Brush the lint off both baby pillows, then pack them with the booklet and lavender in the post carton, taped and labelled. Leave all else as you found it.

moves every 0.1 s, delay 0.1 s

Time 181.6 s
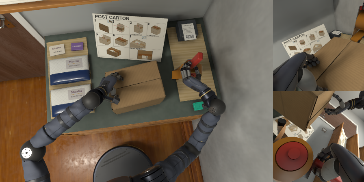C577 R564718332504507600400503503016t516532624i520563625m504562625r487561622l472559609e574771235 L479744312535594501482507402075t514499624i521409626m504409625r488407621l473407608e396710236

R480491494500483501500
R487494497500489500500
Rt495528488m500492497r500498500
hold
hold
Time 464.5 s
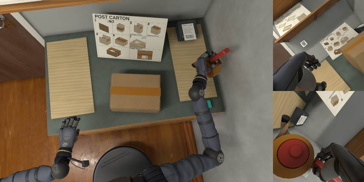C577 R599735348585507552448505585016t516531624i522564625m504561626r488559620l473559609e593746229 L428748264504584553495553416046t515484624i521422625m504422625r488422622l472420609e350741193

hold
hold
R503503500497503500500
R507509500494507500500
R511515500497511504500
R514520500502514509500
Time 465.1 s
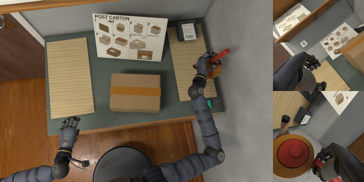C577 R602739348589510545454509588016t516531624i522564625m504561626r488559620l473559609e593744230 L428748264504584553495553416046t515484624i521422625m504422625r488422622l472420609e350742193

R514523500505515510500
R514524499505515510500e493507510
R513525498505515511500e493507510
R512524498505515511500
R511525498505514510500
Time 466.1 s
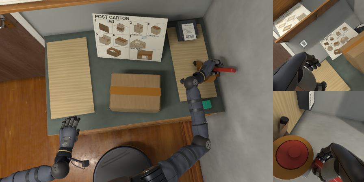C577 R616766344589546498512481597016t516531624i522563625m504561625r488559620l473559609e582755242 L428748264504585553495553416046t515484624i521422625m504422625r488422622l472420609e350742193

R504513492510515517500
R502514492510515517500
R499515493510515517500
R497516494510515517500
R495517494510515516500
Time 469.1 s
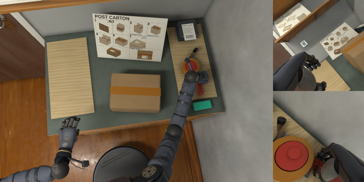C577 R597799342498600506596500529023t515528624i522566625m504564626r488563621l472563609e552772257 L428748264504584553495553416046t515484624i521422625m504422625r488422622l472420609e350742193

Ri499508501r500511501
Rt500495500l500507500
Rr500504500l500503500
hold
hold
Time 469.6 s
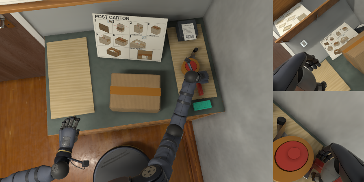C577 R597799342498600506596500528044t515518624i521576626m504576626r488576622l472578609e552772257 L428748264504584553495554416046t515484624i521422625m504422625r488422622l472420609e350742193

hold
hold
hold
hold
R500499499
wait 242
R499478500501500500500
R498458500501498500500t500504501i500494500m500495500r500496500l500496500
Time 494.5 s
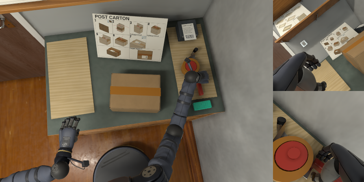C577 R597798342498600506596500528044t515518624i521576626m504576626r488577622l472579609e553772256 L428748264504584553495553416046t515484624i521422625m504422625r488422622l472420609e350742193

R491458503503491498500t500510501m500494500r500490500l500490500
R483470506505483495500t500507500i500493499r500495500l500494500
R476481509507477493500t500506500i500494500m500494500r500495500l500495500
R473487512509473492500t500503499i500497499m500498499r500497500l500497500
R471489513510471491500t501511498i500494499m500497499
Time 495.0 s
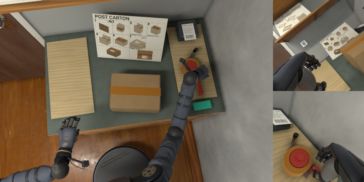C577 R589780345503599516584489553027t515526625i521568626m504568626r488569622l472571609e554772255 L428748264504584553495553416046t515484624i521422625m504422625r488422622l472420609e350742193

R471489512510470491500t500503499i500498499e509510479
R471489512510470492500t500507498i500495499m500497499e512506480
R471489512510470492500t499498500i500502500m500501500
R472490512510470492500t500504499i500499500m500499500
R472490513510470492500t500496501i500503501m500501501
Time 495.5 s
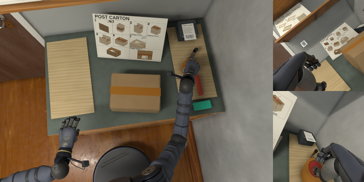C577 R573774353505593536539465585018t515533623i521564624m504567624r488566622l472568609e559777245 L428748264504584553495554416046t515484624i521422625m504422625r488422622l472420609e350741193

R472489513511470492500t500502500i500499500m500499500
R474490512510473493500t500494502i500501501m500499501
R485493507506483496500t500496501m500499500
hold
hold
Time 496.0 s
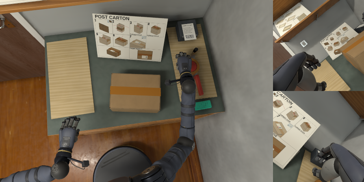C577 R561769359498587550496450587022t515529624i521565626m504566625r488566622l472568609e567773242 L428748264504584553495554416046t515484624i521422625m504422625r488422622l472420609e350742192

hold
hold
B502500498
R500500500 B512500486
B527499468
R500503503 L500501504 B541498452
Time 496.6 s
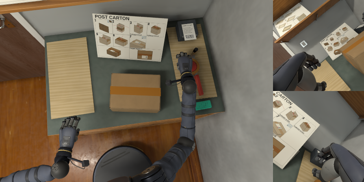C577 R563769359498586550498450586022t515528624i521565626m504566625r488566622l472568609e567773242 L429748266504584554493554416046t515484624i521422625m504422625r488422622l472420609e350742196

R501504504 B548498445
B547498446
R501499499 B539498454
B526499470
R500497497
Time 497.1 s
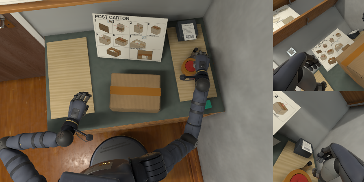C577 R589770362508587549514450586023t515528624i521565626m504566625r488566622l472568609e572772245 L440748297515585551478553418046t515484624i521422625m504422625r488422622l472420609e349741241

R498497498 L498499496
R498497498 L498499496
hold
hold
hold
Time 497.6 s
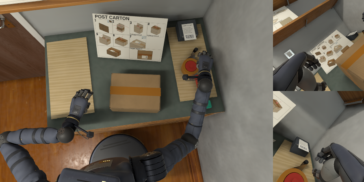C577 R591769361508586550515450585023t515528624i521565626m504566625r488566622l472568609e572772246 L441748298515584551476554419046t515484624i521422625m504422625r488422622l472420609e349741246

hold
hold
hold
hold
hold
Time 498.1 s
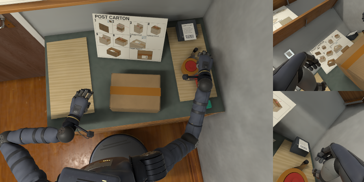C577 R591769361508586550515450585023t515528624i521565626m504566625r488566622l472568609e572772246 L441748298515584551476554419046t515484624i521422625m504422625r488422622l472420609e350742246

hold
hold
hold
hold
hold
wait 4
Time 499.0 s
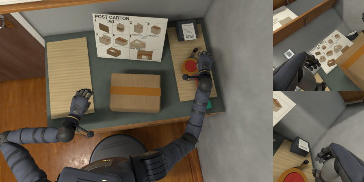C577 R592769362508587549515450585023t515528624i521565626m504566625r488566622l472568609e572772246 L441748298515584551476554419046t515484624i521422625m504422625r488422622l472420609e350742246

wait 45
R498508516507500499500
R496515533514500497500
R495520540516501497500
R495520540516501497500
R494521539515500497500
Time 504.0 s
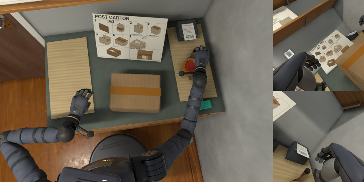C577 R590775376511576565514434574023t515528624i521565626m504566625r488566622l472568609e566775251 L441748298515584551476553419046t515484624i521422625m504422625r488422622l472420609e350742246

R494521538513500497500
R496522534508500498500
R496523530
R498514525501501500500
R499505520
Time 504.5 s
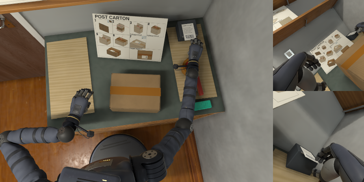C577 R587787395514565575511424564023t515528624i521565626m504566625r488566622l472568609e565768264 L441748298515584551476554419046t515484624i521422625m504422625r488422622l472420609e350742246

R498500519
R499499517
R500499510
R500500503
hold
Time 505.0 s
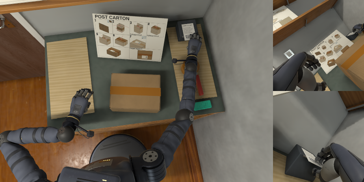C577 R587787403514564575512424563023t515528624i521565626m504566625r488566622l472568609e564758275 L441748299515584551476553419046t515484624i521422625m504422625r488422622l472420609e350742246

Rt500504500i500495500m500496500r500496500l500495500
Rt500505500i500494500r500495500
Ri500494500m500496500r500495500l500495500
Rt500504500i500494500m500495500r500495500l500494500
Rt500504500i500494500r500495500l500495500
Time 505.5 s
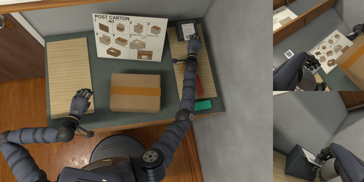C577 R587787403514564575512424563013t515533624i521559626m504561625r488561622l472563609e564758275 L441748298515584551476553419046t515484624i521422625m504422625r488422622l472420609e350742246

Rt500504500i500499499m500495500r500495500l500494500
Rt500504500m500495500r500495500l500494500
Rt500504500i500500499m499500500r500495500l500494500
Rt500505500r500495500
Ri500501500m500500499
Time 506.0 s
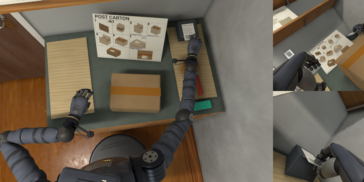C577 R587787403514564575512423563006t515537625i521558625m504558626r488554622l472554609e564758275 L441748298515584551476554419046t515484624i521422625m504422625r488422622l472420609e350742246

Rt500503499i500499500m501498500r500499499l500501500
Rt501507497i500498499m501498499r500498499
hold
Rr500499499
hold
hold
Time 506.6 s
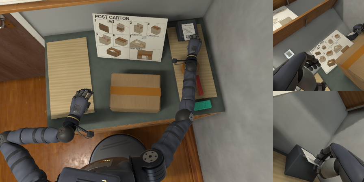C577 R587787403514564575511423563004t515538624i521556624m504557625r488553622l472554609e564758275 L441748298515584551476554419046t515484624i521422625m504422625r488422622l472420609e350742246

Rr500499500
hold
hold
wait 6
R500496492 L500500501499500500500
R501489482 L500500501498501500500
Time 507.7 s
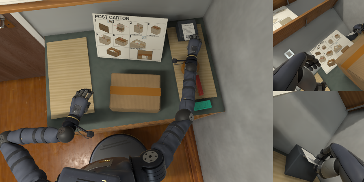C577 R587787402514564575512423563003t515539624i521556624m504558625r487554622l472554609e563758275 L441748298516585551476553419046t515484624i521422625m504422625r488422622l472420609e350742246

R503483474
R505475471t500502500i500497500
R505471470t500502500i500499500
R505467469r500499500
R505463467m500499500
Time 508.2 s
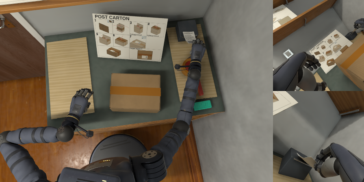C577 R589775388514565575512424564000t516542623i521556625m504556624r488553622l472554609e562773261 L441748298516585550476552418046t515484624i521422625m504422625r488422622l472420609e349741246

R503460465500499500500
R496463464500496501500i500498499
R489469465501493501500r500499500
R481477466501488502500e522495467
R473483465500484502500i500499500
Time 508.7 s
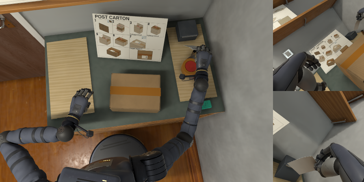C577 R587757368508564576508423564000t516543623i521556624m504556625r488552622l472554609e567777247 L441748298516585550476552418046t515484624i521422625m504422625r488422622l472420609e349741246

R466489465500481503500
R462493465501479503500
R460495466501478503500e515489469
R459495466500478503500e505497477
R459495466500478504500 L500500500
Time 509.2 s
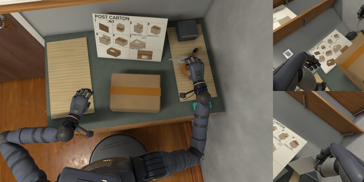C577 R567752349479563574488423562000t516543623i521556625m504556625r488551622l472554609e578771227 L441748298516585550476552418046t515484624i521422625m504422625r488422622l472420609e349741245

R460495466500478504500
R460496466500478504500
R460496466500478503500t500502499 L501500500499501501500t500496500i500504500m500504500r500504500l500505500
R459495466500478503500 L506502501498506503500t500488500i500512500m500512500r500512500l500512500
R459495467500478504500 L511504502496512505500i500512500m500512500r500512500l500512500
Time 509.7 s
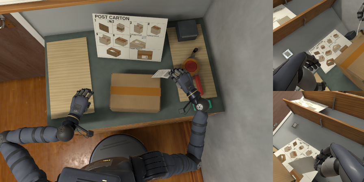C577 R545749329449562560468422553000t516543623i521556625m504556625r488551622l472554609e575775220 L442748298516586548474551418042t515482624i521424625m504424625r488424622l472422609e349741246

R460495467500478504500e495504498 L513505503494515506500t500489500i500513500m500512500r500512500l500512500
R460495467500478504500e497503500 L514505503493515506500t500490500i500512500m500512500r500512500l500511500
R459496468500478504500e497504502 L514505503493515505500t500490500i500506500m500505500r500506500l500505500
R460497470500479503500e496504504 L514505503492516506500t500497500i500505500m500505500r500505500l501505500
R463501477500484503500e494504503 L514505503492516506500t500496500
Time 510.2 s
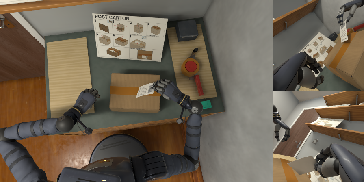C577 R522747310427558536454419537000t516543623i521556625m504556625r488551622l472554609e572777218 L449751299517593533447537424008t515465624i521442626m504441626r488441622l472439609e350734249

R466507484500489502500 L514504503492515506500t500497499i500504499m500503499
R471514491500493501500 L514505503493515506500t500498500i500501500m500501500
R478518497 L515505503493516505500
R488519500 L514505503492516505500i500499500
R496520501 L514505503492515506500
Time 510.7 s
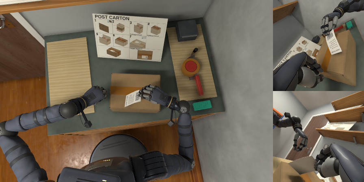C577 R506753303421556525451418530000t516543623i521556625m504556625r488551622l472554609e568781218 L457754300513598514423519440004t515463624i521444626m504443626r488443622l473441609e355727256

R504520500 L515505503493515506500
R508521499 L515505503493515506500
R510520500 L515505503493515506500
R509518500 L514505502493515506500
R505511500 L509503501496509503500
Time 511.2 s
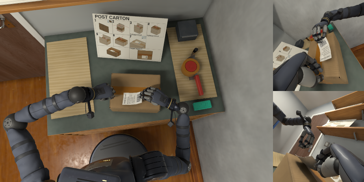C577 R509764303421556525451418530000t516543623i521556625m504556625r488551622l472554609e563783214 L465757301503600498407502463004t515463625i521444625m504443626r488443622l473441609e366723265

L503500501499503501500
R499500499
hold
R500500500
Rm500499500
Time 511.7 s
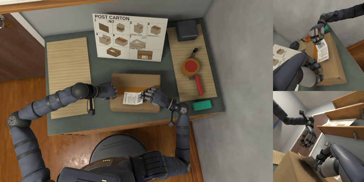C577 R510766303421556525451418530000t516543623i521556625m504556625r488551622l472554609e562784213 L466758302501600495405500468004t515463625i521444625m504443626r488443622l473441609e371723267

hold
hold
hold
hold
hold
hold
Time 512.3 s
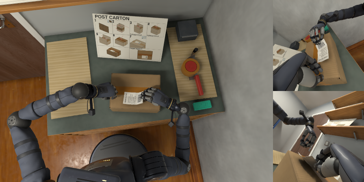C577 R510766303421556525451418530000t516543623i521556625m504555625r488551622l472554609e563784213 L466758302501600495405500468004t515463625i521444625m504443626r488443622l473441609e370723267

hold
hold
hold
hold
hold
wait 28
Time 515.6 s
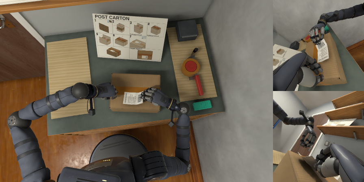C577 R510766303421556525451418530000t516543623i521556625m504555625r488551622l472554609e563784213 L466758302501600495405500468004t515463625i521444625m504443626r488443622l473441609e370723267

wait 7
Rt500501500
hold
hold
Rt500502499m500499499l500499500
hold
hold
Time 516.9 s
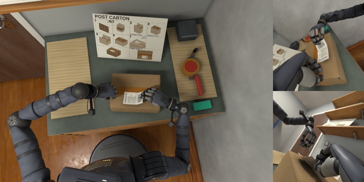C577 R510766303421556525451418530000t516542623i521556625m504555625r488551622l472554609e563784213 L466758302501600495405500468004t515463625i521444625m504443626r488443622l473441609e370723267

Rm500499500
hold
hold
hold
R503502499 L520501499e515495508
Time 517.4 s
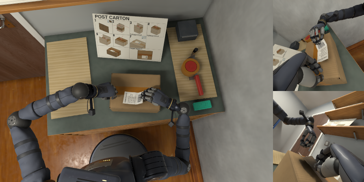C577 R510766303421556525451418530000t516542623i521556625m504555625r488551622l472553609e563784213 L466758302501600495405500468004t515463625i521444625m504443626r488443622l473441609e370723267

R505504498 L539502498500501500500
R505504499 L548502498500502500500
L546503499500502499500
L534508499
L520513499
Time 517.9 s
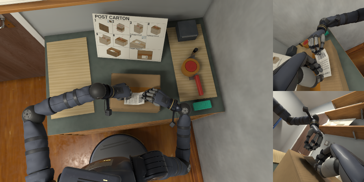C577 R512767303421556525451418530000t516542623i521556625m504555625r488551622l472553609e562784212 L487759301502600495404500471004t515463625i521444625m504443626r488443622l473441609e386722273

L510518499
L504521499
L501523500
L500521500e501508499
L499513500
